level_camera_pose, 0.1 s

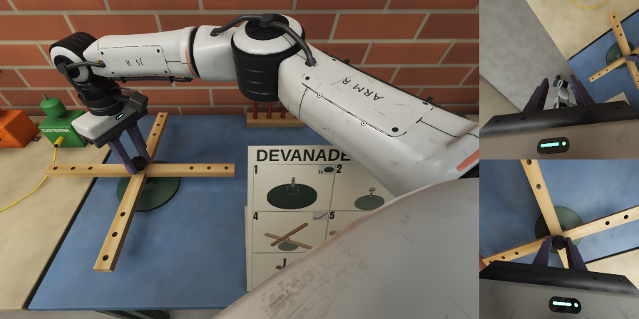R -253 406 352, 0 100 0, -47 0 -88, 34. L -443 158 17, 0 100 0, 45 0 89, 54. Base. Head -31 48. Camera 502, 0 74 67, 100 0 0
R437601338500600500453500412034 L389539254500600500545500589054 B500500500 E500500

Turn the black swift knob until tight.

R437601338500600500418500443024
